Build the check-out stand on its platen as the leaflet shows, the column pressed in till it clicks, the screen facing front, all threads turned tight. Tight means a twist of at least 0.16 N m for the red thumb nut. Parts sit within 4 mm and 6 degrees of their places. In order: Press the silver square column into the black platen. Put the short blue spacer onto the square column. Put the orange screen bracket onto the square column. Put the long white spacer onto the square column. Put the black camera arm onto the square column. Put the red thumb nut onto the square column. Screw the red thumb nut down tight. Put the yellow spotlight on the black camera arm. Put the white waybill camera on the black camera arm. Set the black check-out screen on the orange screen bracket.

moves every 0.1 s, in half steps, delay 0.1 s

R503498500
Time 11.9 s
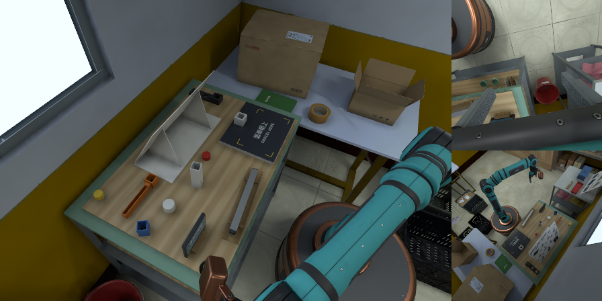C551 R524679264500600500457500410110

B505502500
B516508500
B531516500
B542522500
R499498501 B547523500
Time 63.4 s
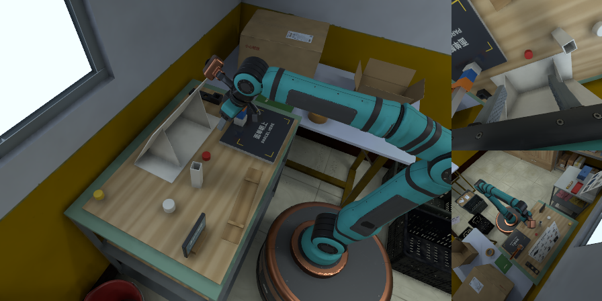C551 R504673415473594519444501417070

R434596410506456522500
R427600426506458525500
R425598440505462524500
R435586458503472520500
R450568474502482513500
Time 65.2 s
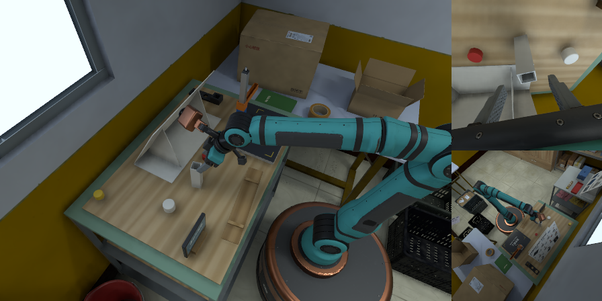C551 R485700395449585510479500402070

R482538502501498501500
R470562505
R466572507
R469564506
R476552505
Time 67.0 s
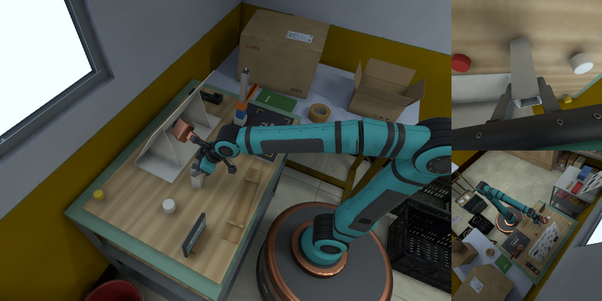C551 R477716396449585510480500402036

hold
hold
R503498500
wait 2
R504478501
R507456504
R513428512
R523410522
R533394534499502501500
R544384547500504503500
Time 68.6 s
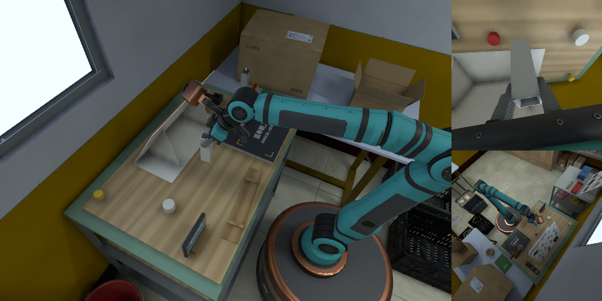C551 R487684409448585513475499403036

R545390589501526499500
R545390589501524499500
R543392591501520499500
R543392591501516501500
R545392589501512501500
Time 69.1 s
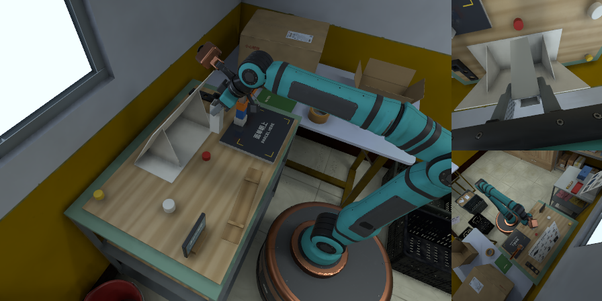C551 R496663427451585521460499408036

R545392589
R545394589501504499500
R545394589
R546398591501500499500
R548404595
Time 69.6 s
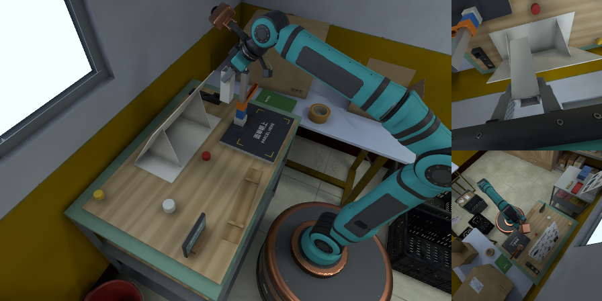C551 R506640446452585523455499411036

R552414602
R555436610
R558460616501498499500
R557490612500500497500
R551514600
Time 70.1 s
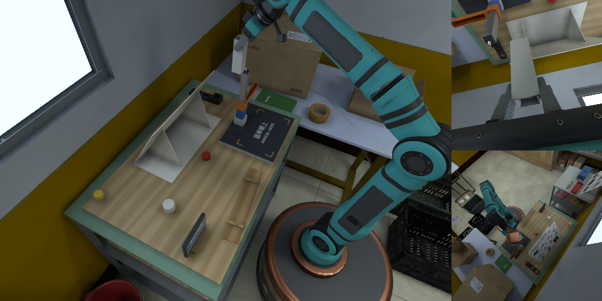C551 R516626468452585523456499410036

R539530575
R527536547
R515528522
hold
hold
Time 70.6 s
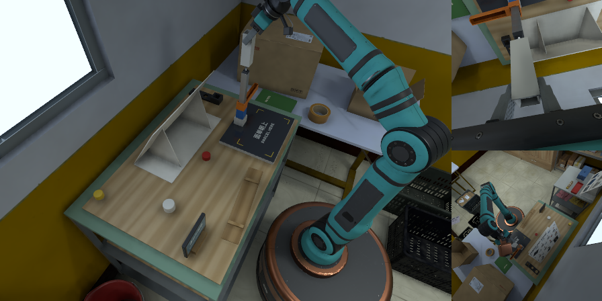C551 R522631480453585523456500410036

hold
R501498499
hold
R500506497
R500522494
R500536494
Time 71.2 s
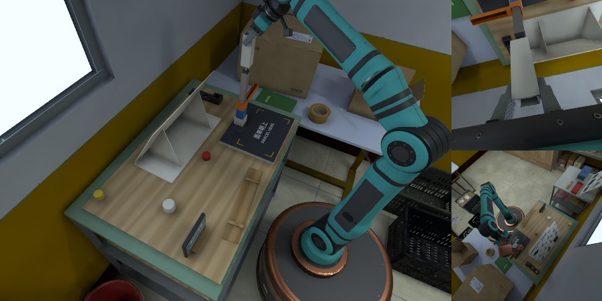C551 R522633481453585523455500410036

R501542496
R501542496
R501540496
R501548496
R503564497
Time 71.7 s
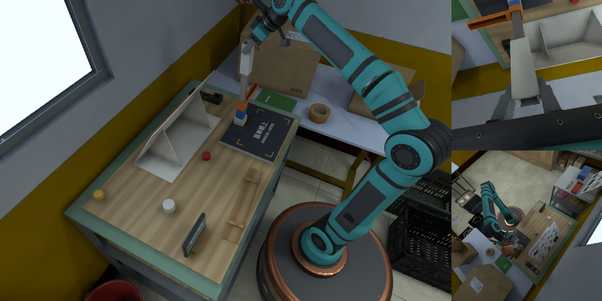C551 R522642480453585523455500410036

R501586499
R501602499
R500612497
R501616496
R503610497
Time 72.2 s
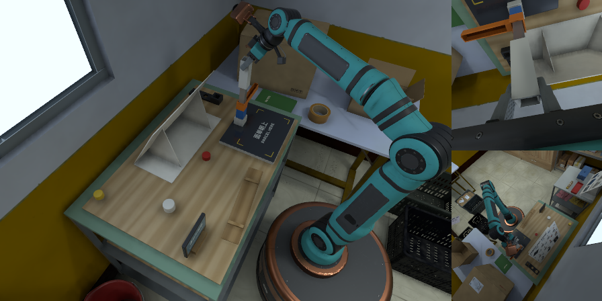C551 R522662480453585523456500410036

R501594499
R501572499
R501548499
R500528497
hold
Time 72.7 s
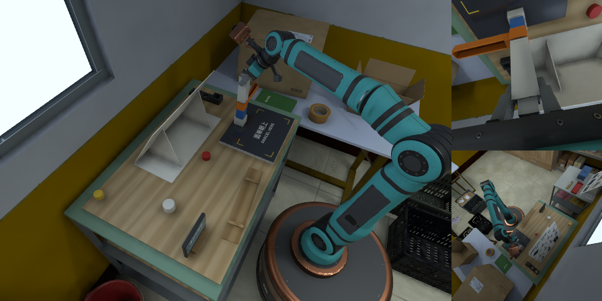C551 R522677480453585523455500410036

hold
R501500499
hold
hold
R501500499500500500526
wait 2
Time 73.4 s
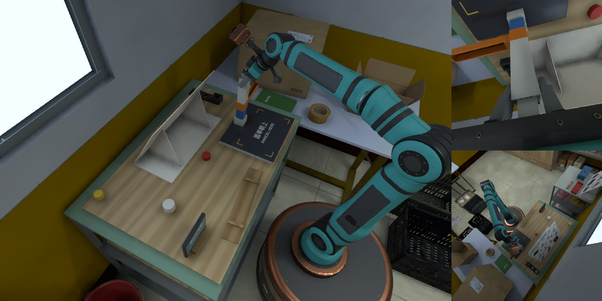C551 R522678480453585523455500410060

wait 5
R501496496
hold
hold
R508480494500498500520
R517460491
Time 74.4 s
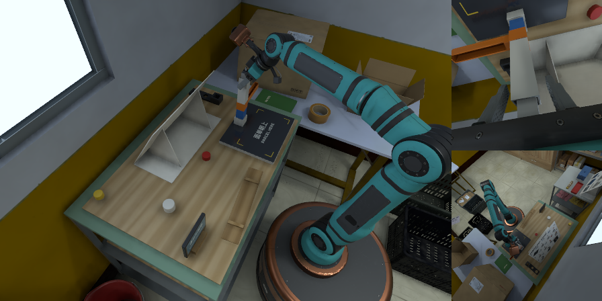C551 R522678480453585523456500410062

R525434494501494501500
R528416502501488501500
R526404522500478500500
R518398542500466500500
R509408561500458500500
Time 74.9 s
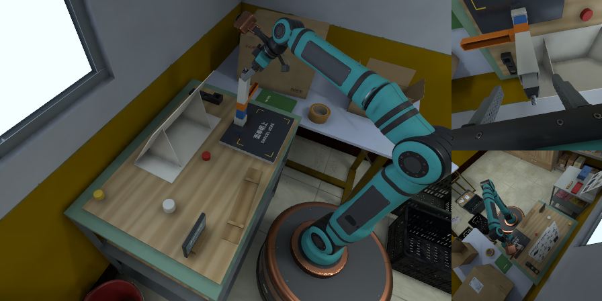C551 R527662482451585518465500406082

R503424572500452500500
R495456581500452500500
R487486587499450501500
R477518591499450501500
R470544596499450501500
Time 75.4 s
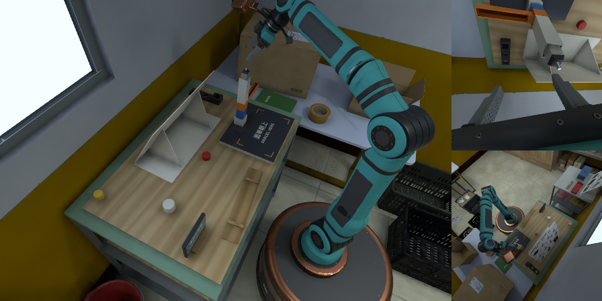C551 R525653498448585501498500400082

R464566596499450501500
R461580593499452501500
R460592586499452501500
R458600579500452500500
R455606571500450500500
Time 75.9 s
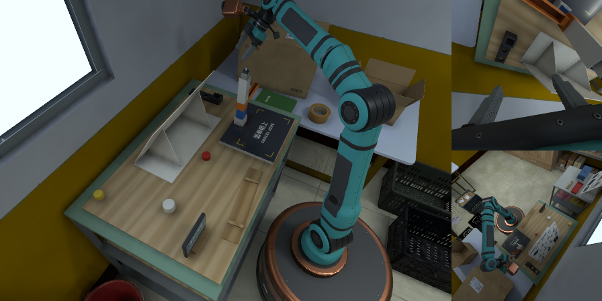C551 R518669517450585483532499405082

R452612562500450500500
R450616549500450500500
R449620540500452500500
R450620530500452500500
R451620523500452500500
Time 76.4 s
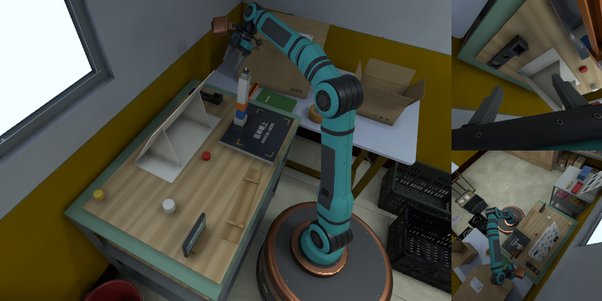C551 R508693528459585467562500421082

R455614513499452501500
R459608503499452501500
R466600490500452500500
R470592480500454500500
R477576472500464500500
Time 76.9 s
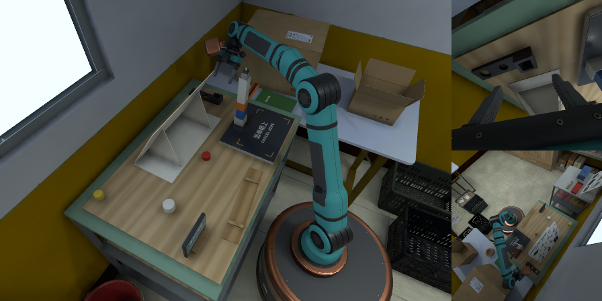C551 R499715528472585455584500446082

R484560474500476500500
R488534481500488500500
R495514487
hold
hold
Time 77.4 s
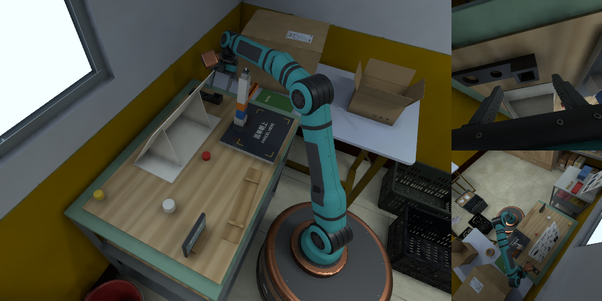C551 R497723525477585452590500456082

R501498499
hold
R498504496
R495516487
R491532480
R488546472
R488550472
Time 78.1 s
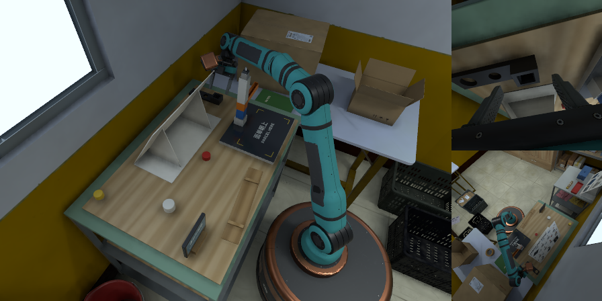C551 R496727523477585452590500456082

R491544475
R492530482
hold
hold
hold
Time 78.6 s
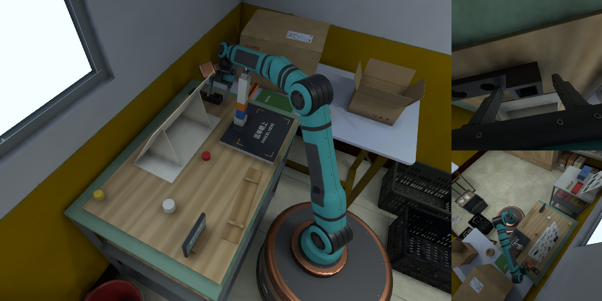C551 R494734520477585452590500456082

R501498499
hold
R501498499500500500460
R501496499500500500460
R500496497500500500460
R500496497500500500460
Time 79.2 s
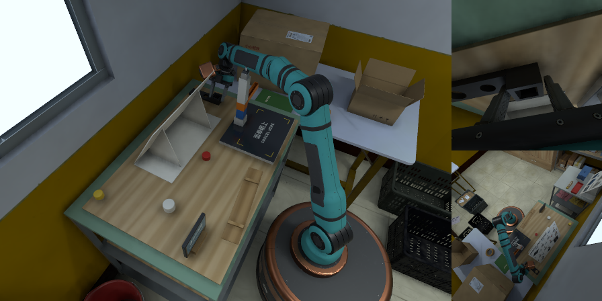C551 R494734520477585452590500456048

R500498497501500501490
R501496499501500501490
R501496499500500500490
hold
hold
hold
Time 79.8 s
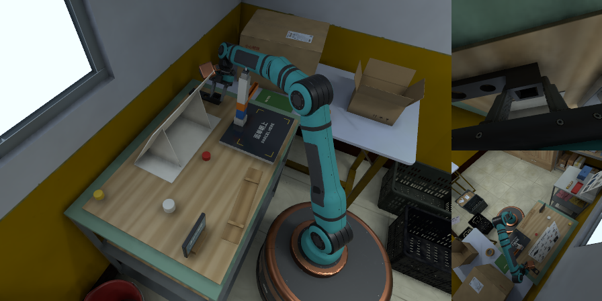C551 R494735520477585452590500456048

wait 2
R501476496501502501500
R501454496501506501500
R503432494501518501500
R505424491501530499500
R507428490501540499500
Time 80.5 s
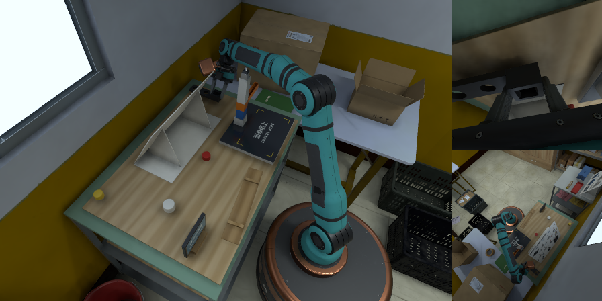C551 R494727519473585454586500449048

R507432487501546499500
R507436487503550500500
R508436486503550500500
R512432484503550500500
R515428481503550500500
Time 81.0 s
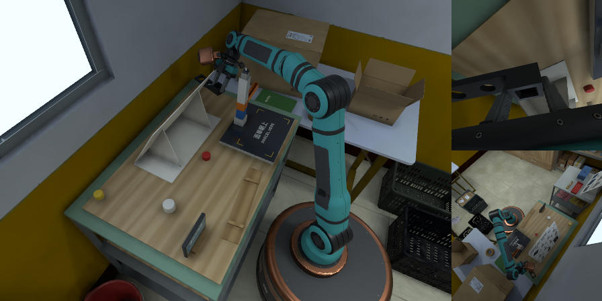C551 R496715518462586465567499426048

R518422478503552500500
R519418474501552499500
R523412470501550499500
R526408467500550500500
R527402465501550501500
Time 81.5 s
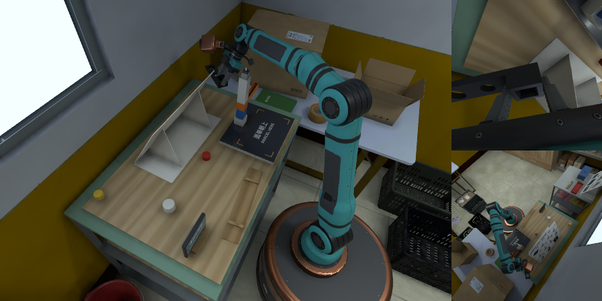C551 R500699513453586482534499406048

R530398462501550501500
R531396461503550500500
R533396457501550499500
R533396457501552499500
R531398458501552499500
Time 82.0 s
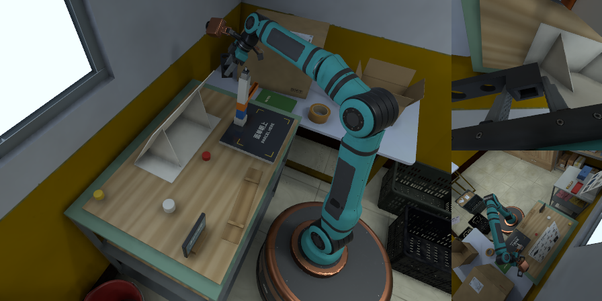C551 R506679505450587500499499400048

R530402460503552500500
R529408464503550500500
R527414465501550501500
R525420468501550501500
R522424468501550501500
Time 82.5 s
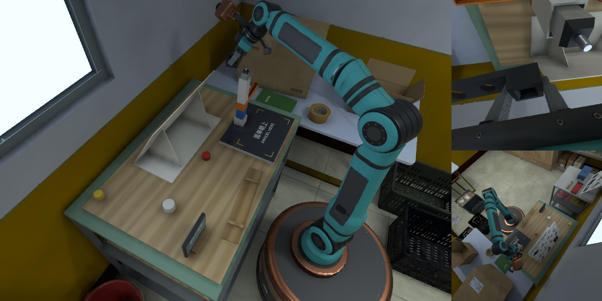C551 R511661498453586518464499407048

R520430470503550500500
R519436471503550500500
R516440474501550501500
R515444476501550501500
R515448478501552501500
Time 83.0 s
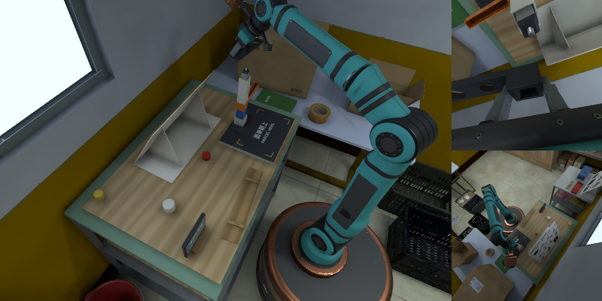C551 R514650494460586532436499423048

R512454478503552500500
R512456478503552500500
R511460480503550500500
R509464481503550500500
R508466483503550500500
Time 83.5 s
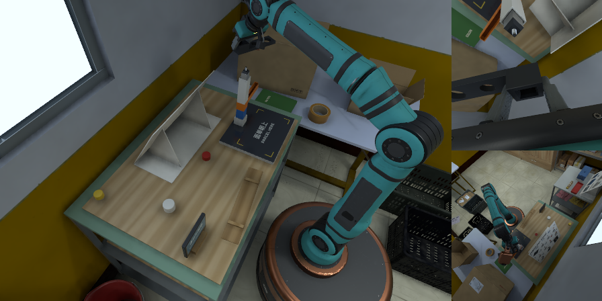C551 R517641490474585545413499450048

R508470483503550500500
R509472481503550500500
R511474483503550500500
R512478481501552499500
R512484481501552499500
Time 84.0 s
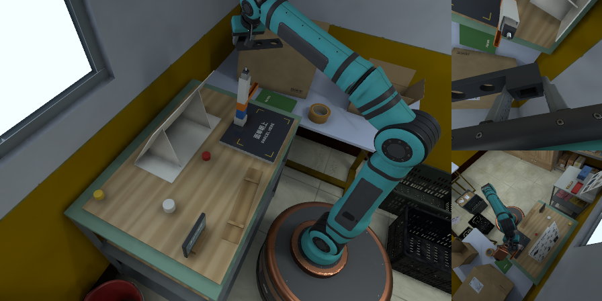C551 R518636486492585553401499486048

R514492480501552499500
R515500481501550499500
R518518481499550499500
R519536483499550499500
R519556483499548499500
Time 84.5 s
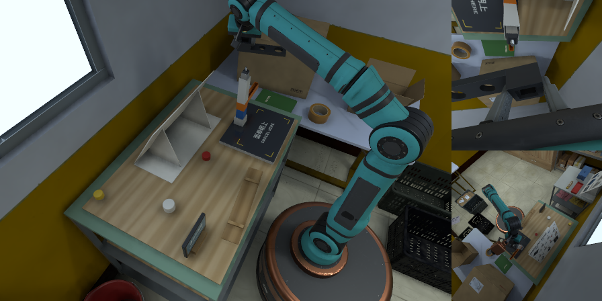C551 R521637483511585552402499522048

R521566484499544499500
R518566487499532499500
R512560490497522500500
R507540493
R504520496
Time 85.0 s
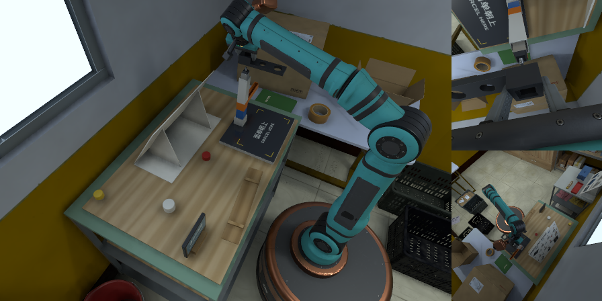C551 R524649481522585548409500542048

hold
hold
hold
R501510496501502499500
R503522494503502497500
R503536494
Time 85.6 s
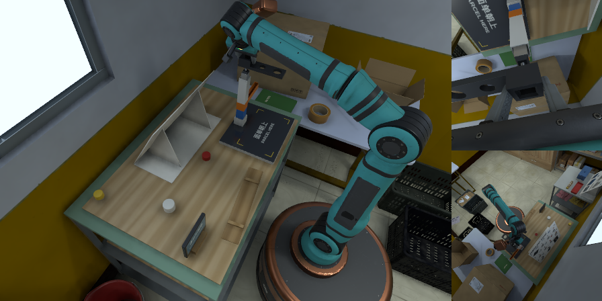C551 R524652481523585547410500544048

R503540497
R501540499
R501536499
R503534497
R503534497
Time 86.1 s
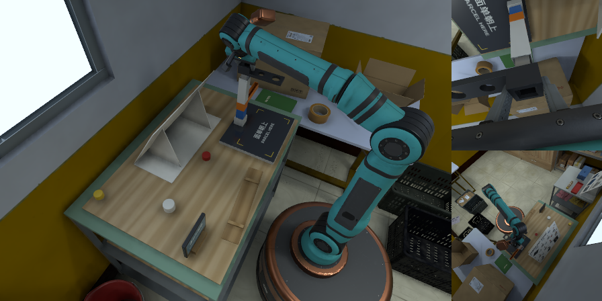C551 R524660481524584548410500544048

R503530497
R501524499
R501514499
hold
hold
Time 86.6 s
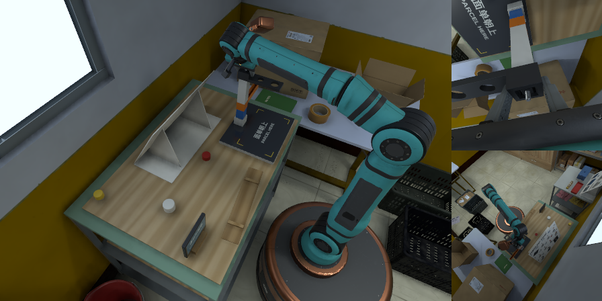C551 R524665481524584548410500544048

hold
R501500499501500499526
hold
hold
hold
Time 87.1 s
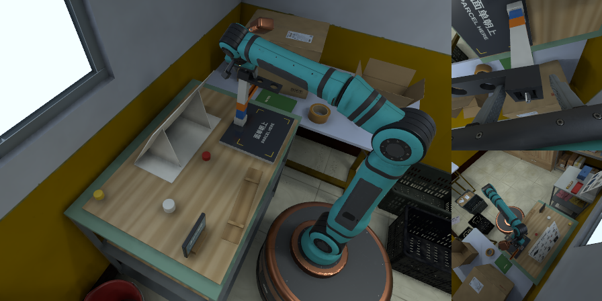C551 R524666481524584548410500544074

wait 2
R497480489
R492464473499500501500
R482454447497498503500
R475464421494498503500
R470498398490496505500
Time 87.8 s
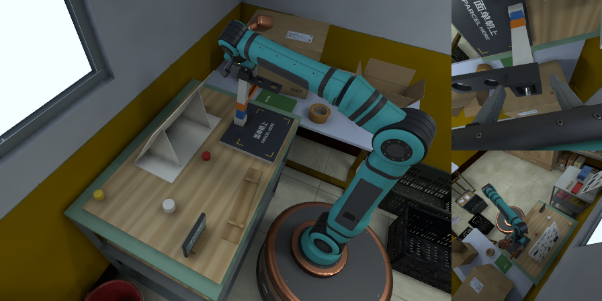C551 R523661476523585548410500544074

R469536382485494507500
R464570378479492510500
R460590379473492511500
R453602389469490512500
R446610397465490514500
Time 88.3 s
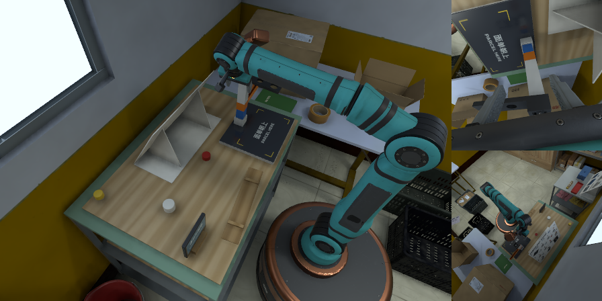C551 R515670454517591539408500540074

R434614410464486515500
R424614420462484514500
R413616434465480511500
R411618446466478509500
R417622457472480509500
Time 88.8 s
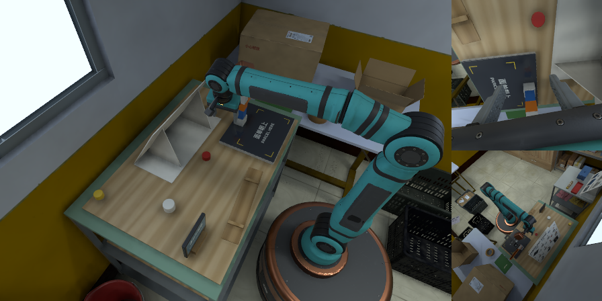C551 R503691438507598520405501531074

R428628462475484509500
R444634466479488508500
R457632470482492505500
R471614478487496505500
R483586486
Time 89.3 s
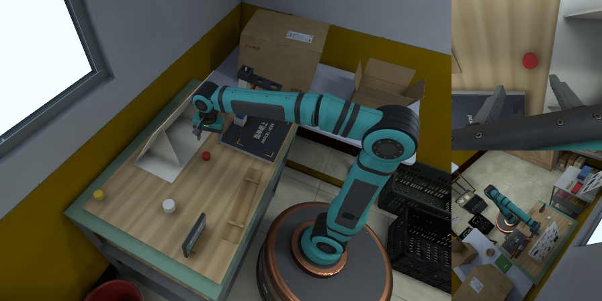C551 R489716431501600503402501521074

R493550493496500502500
hold
hold
hold
hold
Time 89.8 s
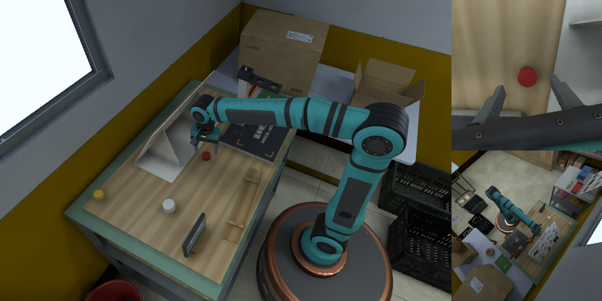C551 R486728429501600500402501520074

R500510500501500501497
R500524500
R500540500
R500550500
R500548500
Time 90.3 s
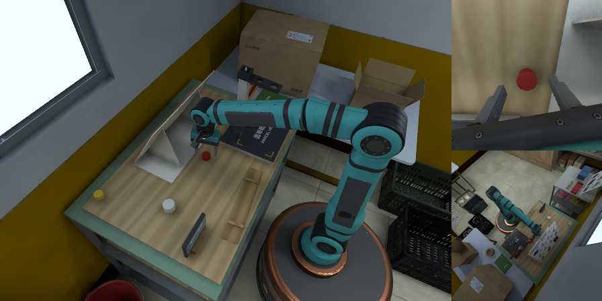C551 R486733429500600500402500520071

R501538499
R503522500
hold
hold
hold
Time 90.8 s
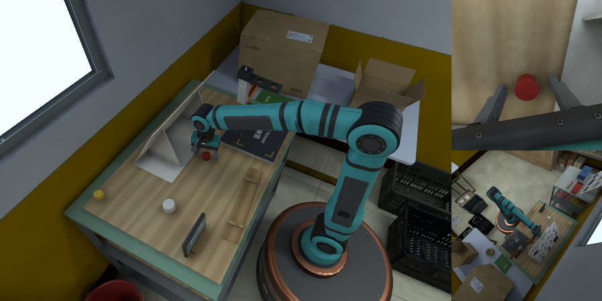C551 R486738429500600500402500520071

hold
R501498499500502500460
R501498499500502500460
R501498499500500500460
R501498499500500500463
hold
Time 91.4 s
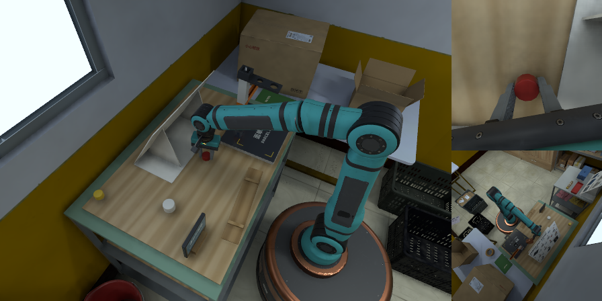C551 R486738429500600500402500520037

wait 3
R503478500501498501500
R506454503501496501500
R513424507501488501500
R522404512500480500500
R533386520501468499500
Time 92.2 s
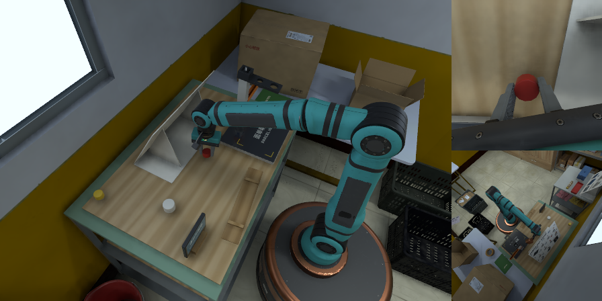C551 R488729430500600501401499515037

R542372526501460499500
R546366533501454499500
R548364540503452500500
R545366545503450500500
R544366550503452500500
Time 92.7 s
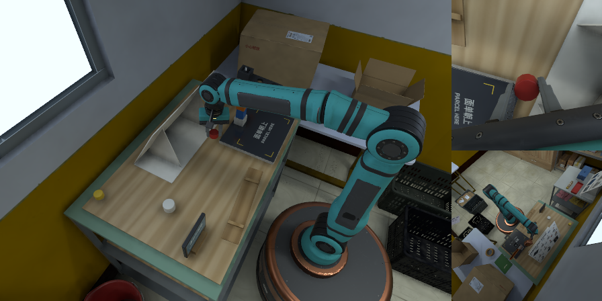C551 R496703437499600502401500485037

R542366551500452500500
R541368553500452500500
R540368554503452500500
R540368554504454501500
R540366554506454503500
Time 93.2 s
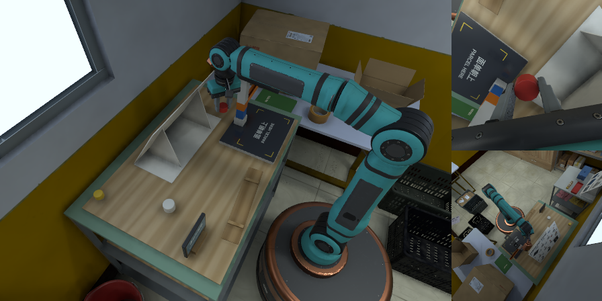C551 R504677448498600502412500453037

R538366556504454504500
R540370560503454503500
R544380567503454503500
R553406583501454499500
R562436597498456496500
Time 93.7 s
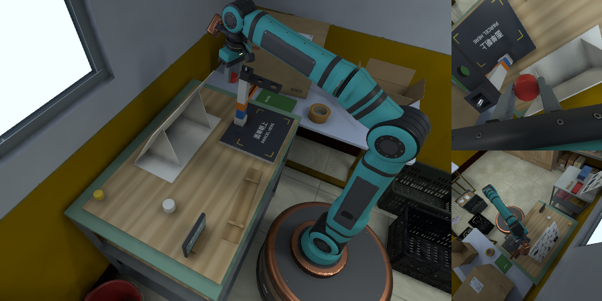C551 R512652461495600504431499427037

R565476603496462493500
R561508599494470492500
R547530575496480493500
R532536550497486494500
R518528522
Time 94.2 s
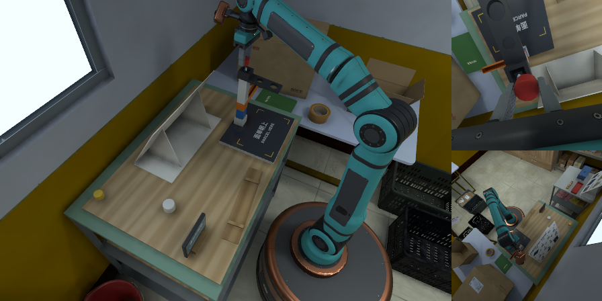C551 R523653479499600499448499415037

hold
R503502500
hold
hold
R501504496
R503510494503502500500
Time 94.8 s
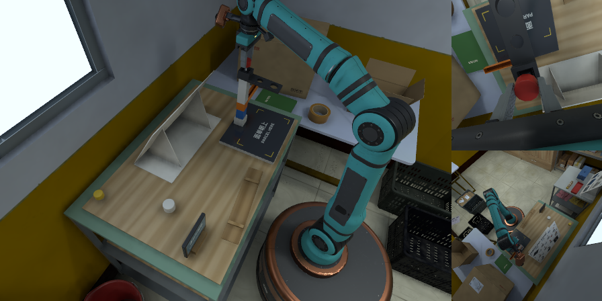C551 R523655480500600499449499414037

R503516494
R501516496
R501514496
R500512497
hold
